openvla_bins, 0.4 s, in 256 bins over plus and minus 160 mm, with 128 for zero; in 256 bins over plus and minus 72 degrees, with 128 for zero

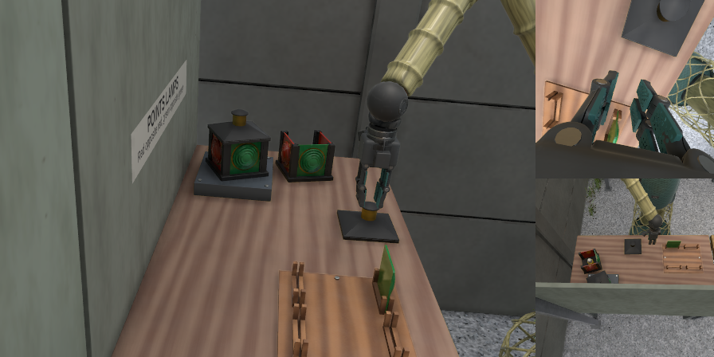R 240 41 1299, -8 90 43, 100 7 5, 30. Base. Camera 1572, 8 -91 -41

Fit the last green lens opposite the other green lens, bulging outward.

137 168 53 127 133 130 68 128 128 128
